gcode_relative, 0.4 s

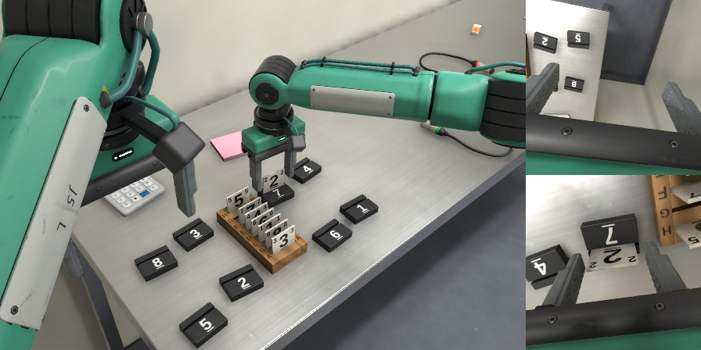R 783 -51 894, 0 0 -100, 10 99 0, 64. L 567 315 1171, 0 0 -100, 0 100 0, 110. Camera 239 424 1516, 59 -48 -65, -64 -77 0

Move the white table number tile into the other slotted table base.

T1 G91 G1 X0.0 Y0.2 Z-0.3 A-0.2 B0.2 C0.0 S39.1
T2 G91 G1 X0.0 Y0.1 Z0.0
